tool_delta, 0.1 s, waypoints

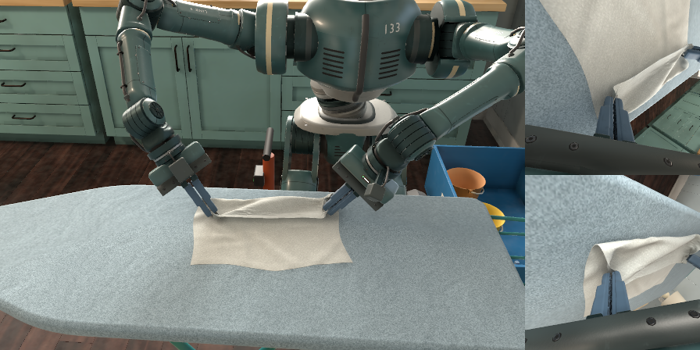R -109 580 743, 55 78 -30, 81 -40 43, 2. L 127 576 742, -56 81 17, -70 -57 44, 2. Camera 1484, -1 56 83, 100 1 0

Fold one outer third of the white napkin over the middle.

R499500501504501499504 L501500500505500500498
